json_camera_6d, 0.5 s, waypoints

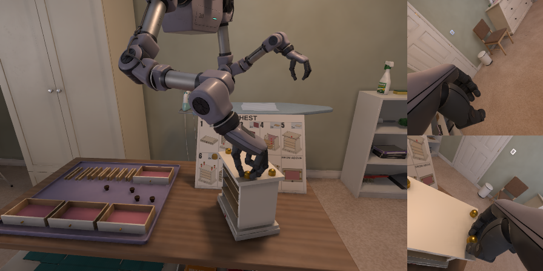R 117 96 599, 0 94 35, 100 3 -8, 11, tips 15 31 124, 21 58 125, 5 57 125, -12 43 55, -28 40 51. L 492 -298 1176, 14 93 35, -82 -9 57, 25, tips 15 -27 124, 22 -67 125, 5 -66 125, -13 -67 122, -32 -68 110. Base. Camera 1329, -2 -94 -35
{"right": {"position": [0.117, 0.096, 0.599], "rotation": [0.082, -0.348, 0.934, 0.997, 0.027, -0.078], "gripper": 0.011, "thumb": [0.015, 0.031, 0.124], "index": [0.021, 0.058, 0.125], "middle": [0.005, 0.057, 0.125], "ring": [-0.012, 0.043, 0.055], "little": [-0.028, 0.040, 0.051]}, "left": {"position": [0.492, -0.298, 1.176], "rotation": [-0.554, 0.364, -0.749, -0.821, -0.085, 0.565], "gripper": 0.025, "thumb": [0.015, -0.027, 0.124], "index": [0.022, -0.067, 0.125], "middle": [0.005, -0.066, 0.125], "ring": [-0.013, -0.067, 0.122], "little": [-0.032, -0.068, 0.110]}, "base": [0.000, 0.000, 0.000]}

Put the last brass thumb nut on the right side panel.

{"right": {"position": [0.118, 0.098, 0.598], "rotation": [0.912, -0.157, 0.379, 0.410, 0.308, -0.858], "gripper": 0.000, "thumb": [0.016, 0.047, 0.119], "index": [0.020, 0.049, 0.122], "middle": [0.005, 0.050, 0.122], "ring": [-0.012, 0.043, 0.055], "little": [-0.028, 0.041, 0.051]}, "left": {"position": [0.492, -0.298, 1.176], "rotation": [-0.553, 0.365, -0.749, -0.821, -0.085, 0.565], "gripper": 0.025, "thumb": [0.015, -0.027, 0.124], "index": [0.022, -0.067, 0.126], "middle": [0.005, -0.066, 0.125], "ring": [-0.013, -0.067, 0.122], "little": [-0.032, -0.068, 0.110]}, "base": [0.000, 0.000, -0.001]}
